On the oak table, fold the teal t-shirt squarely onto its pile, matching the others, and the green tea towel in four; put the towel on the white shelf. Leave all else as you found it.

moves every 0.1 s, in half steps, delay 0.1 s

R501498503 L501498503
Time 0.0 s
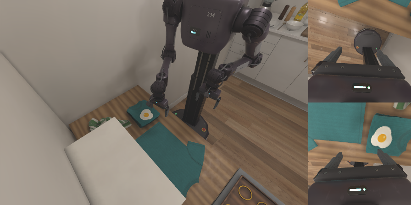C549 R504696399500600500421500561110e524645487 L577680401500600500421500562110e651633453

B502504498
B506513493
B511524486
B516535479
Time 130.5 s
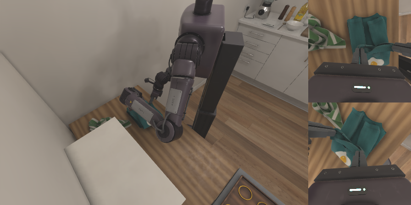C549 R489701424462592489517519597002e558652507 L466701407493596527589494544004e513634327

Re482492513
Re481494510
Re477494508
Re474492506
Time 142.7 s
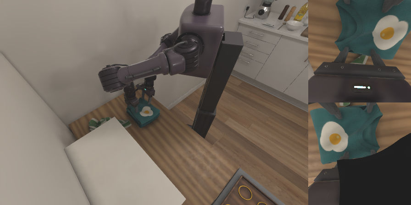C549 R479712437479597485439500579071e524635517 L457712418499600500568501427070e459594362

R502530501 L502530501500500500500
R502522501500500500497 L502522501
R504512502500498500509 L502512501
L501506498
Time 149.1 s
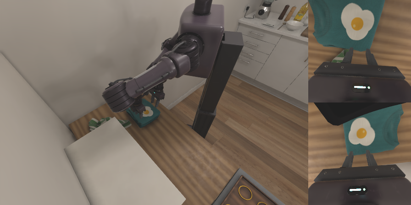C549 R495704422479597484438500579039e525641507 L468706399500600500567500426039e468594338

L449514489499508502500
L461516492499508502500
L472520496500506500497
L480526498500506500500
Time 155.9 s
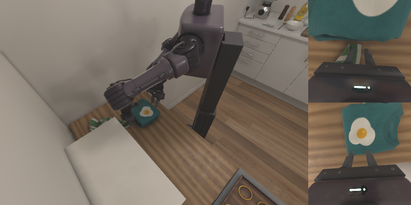C549 R495705421479597484438500579039e525641507 L450726396498600503557503418030e466601345

L502522501
L503520499
L502514501
L504508502
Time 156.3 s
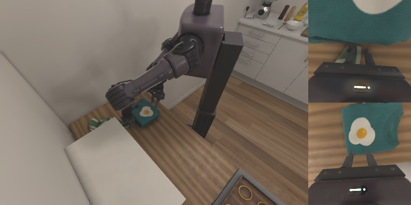C549 R495705421479597484438500579039e525641507 L450731396497600503557504418030e466604347

L504504502
L502502501
hold
hold
L502502501500500500497
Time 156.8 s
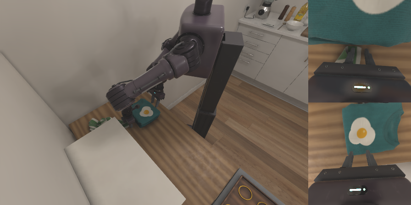C549 R495705421479597484438500579039e525641507 L450732396497600503557504418030e466605348

L501502503
hold
L500502504502500501500
L500502504502500501491
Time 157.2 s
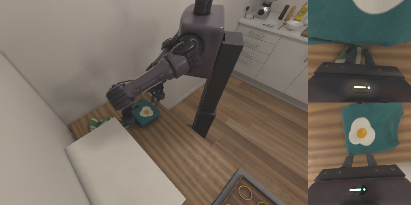C549 R495705421479597484438500579039e525641507 L450732397497600503557504418027e466605348

L501502503500500500490
L502502501
L501502503
L501502503500500500495
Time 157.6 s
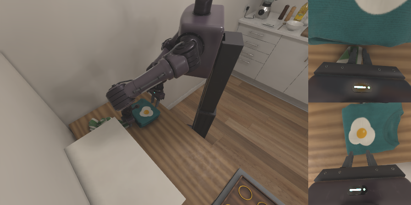C549 R495705422479597484438500579039e525641507 L450732397497600504557504418018e466605348

hold
hold
hold
L503502499500500500497
hold
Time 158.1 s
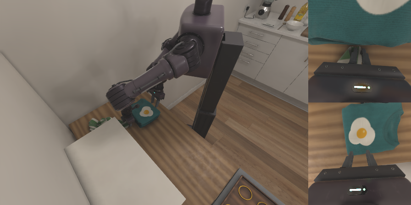C549 R495705422479597484438500579039e525641507 L449732398497600504557505418013e466605348

L503502499
hold
L503502499498500499497
hold
L503502499500500500503
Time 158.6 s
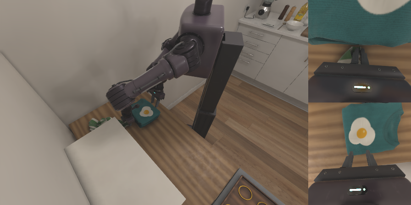C549 R495705422479597484438500579039e525641507 L449732398497600504557505418006e466605348

hold
L503502499500500500497
hold
L502502501498500499497
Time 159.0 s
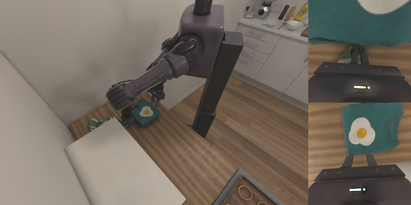C549 R495705421479597484438500579039e525641507 L449732398497600504557505418007e466605348

hold
hold
L504502500500500500505
hold
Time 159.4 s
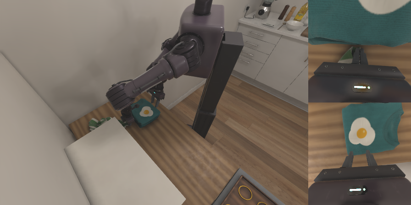C549 R495705422479597484438500579039e525641507 L449732398498600504557504418002e466605349

L503502499500500500495
L502502501
hold
hold
hold
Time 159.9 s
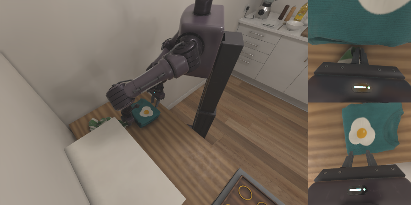C549 R495705422479597484438500579039e525641507 L449732398497600504557505418003e466605349

hold
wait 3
R500484504499500502500 L503488499497500501500
R501470507495500504500 L503474499496500500500
R501464510494500506500 L499464502493500501500
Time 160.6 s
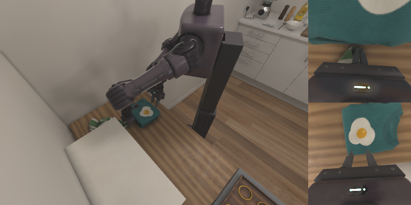C549 R495703422479596484438500579039e525641507 L449731398497600503557504418002e466605348

R501464512496500507500 L500460500493500501500
R501466512496500507500 L498456499495500502500
R501470512494500506500 L496454498494500503500
R499474511494500506500 L496450500494502506500e494472499
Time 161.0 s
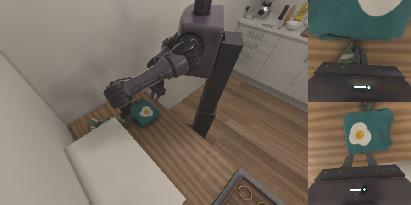C549 R495696424474595480438500579039e526640511 L448723397497600499557501418002e465601347

R499478511494500506500 L494448499494502506500
R501482512493500508500 L491444500493504508500
R501484514495500509500 L488438501493506510500
R499484515495500509500 L487434500493506510500
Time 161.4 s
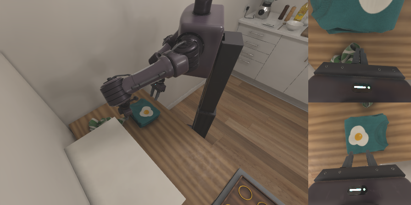C549 R494691426470592476438500579039e528638517 L446711397491599495556500417002e465594345

R499484515493500508500 L485432499492508511500
R501484514494500506500 L482430499492510514500
R501486514493502508500 L481426501492510514500e498462504
R500486513493502508500 L483426502491510513500
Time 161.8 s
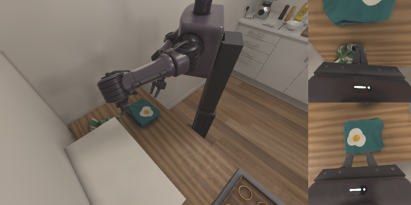C549 R494687429465589473438500579039e531635525 L442696397482598490550501414002e465587342

R499484518493500508500 L483424502491512513500
R499486518493500508500 L482424504492512514500
R499486518493500508503 L484424505492512514500
R500486516493500510500 L486426509491512516500e497462510
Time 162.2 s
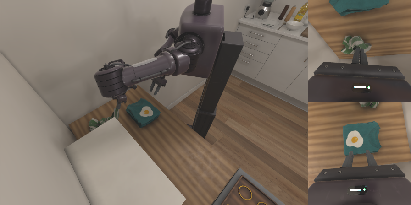C549 R493685433459586469439500579039e535630533 L438679397470595487543500410002e465579342

R501488519493502510500 L486428509493512517500e497444519
R500488521493502508500e516468534 L488428509494512515500e499442518
R501488519493500508500 L489428512495510513500e503438520
R499490518493500510500 L489428512495510513500e506434523
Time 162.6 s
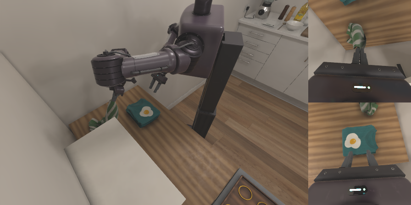C549 R493682437454581465440500580042e539623541 L434663399458590485534500406002e465568344

R498490520493502510500 L487428511494510515500e509440521
R498488521493502510500 L489428512494512515500e514442517
R500490521493502510503 L488428514497512514500e518446512
R500492521494502511500 L487428516497510514500e519450508
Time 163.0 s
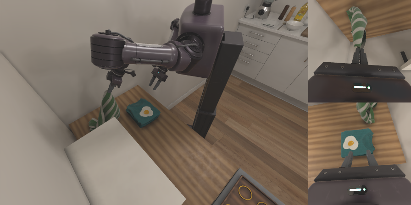C549 R492679441448576461440500580042e545618547 L431647402447584486526500403002e467554348

R500492521494502511500 L487428516496512516500e523448512
R499492522493502510500 L485428515496512516500e524454506
R498492524493502510504 L484428516497512514500e522468498
R498492524493502510500 L483426518499514515500e525468495
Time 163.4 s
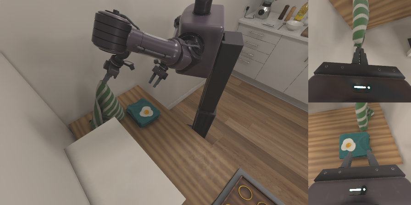C549 R491678446442570458442500581045e552614551 L427631405437577489517500402002e473543349

R499494522493502510500 L484426516498514517500e532458499
R499494522493502512500 L484426516498512517500e530464498
R500494525493502512500 L485426519500512516500e524478490
R499494527493502510500 L484424521500514516500e521486486
